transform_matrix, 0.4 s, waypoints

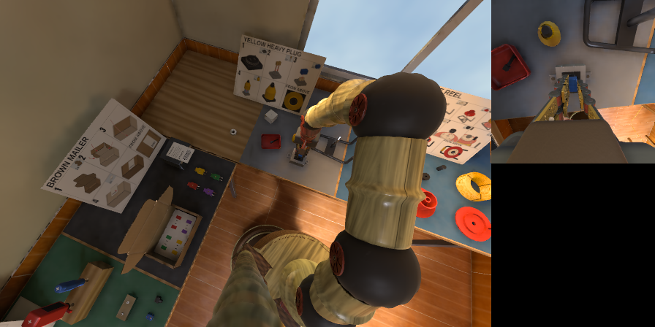R 484 288 852, 4 -10 -99, 34 -93 11, 17. Base. Camera 19 234 1720, 27 24 -93, 66 -75 0
matrix: 0.939 0.343 0.037 0.484 0.345 -0.933 -0.100 0.288 0.000 0.106 -0.994 0.852; gripper: 0.017
base: 0.000 0.000 0.000

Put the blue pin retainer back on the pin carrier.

matrix: 0.939 0.344 0.000 0.484 0.344 -0.939 -0.015 0.287 -0.005 0.014 -1.000 0.845; gripper: 0.000
